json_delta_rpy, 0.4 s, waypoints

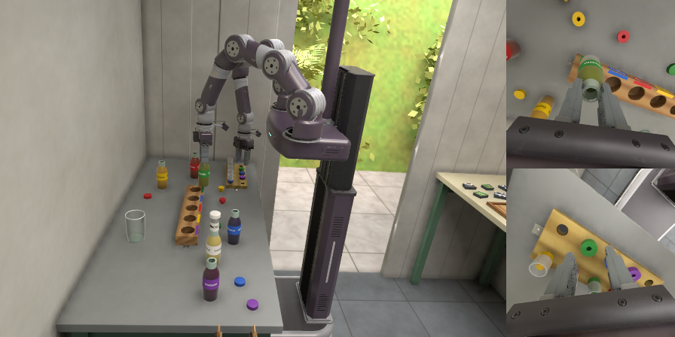R 219 -336 65, -1 1 -100, -70 71 1, 43. L 396 -65 177, 0 1 -100, -21 98 1, 26. Base. Camera 334 1348 744, -9 -92 -39, -99 7 8

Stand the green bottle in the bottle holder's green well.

{"right": {"position": {"x": 0.1, "y": -0.1, "z": -0.1}}, "left": {"position": {"x": 33.7, "y": 2.9, "z": -3.2}, "rotation": {"roll": -0.1, "pitch": -0.1, "yaw": -11.7}, "grip": 0.00}}
